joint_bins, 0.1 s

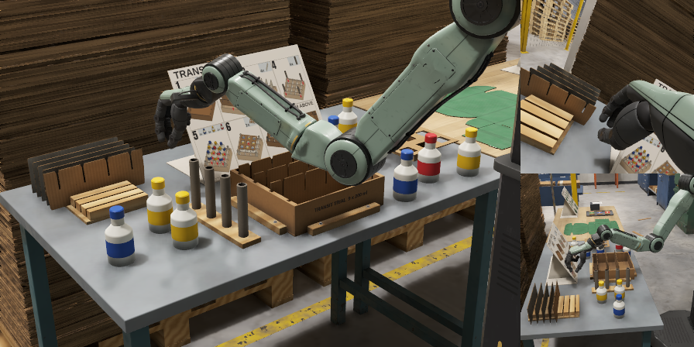R joints -24 31 86 -12 -67 24, 766 287 148, 24 15 -96, 97 3 25, 11, tips 19 41 148, 30 71 150, 8 72 150, -13 48 80. Torso joints 627. Base. Camera -797 989 780, 78 -48 -39, -53 -85 -2

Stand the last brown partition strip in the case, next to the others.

124 137 108 123 141 136 25 128 128 128 128 128 128 128 128 128 128 128 128 128 128 128 128
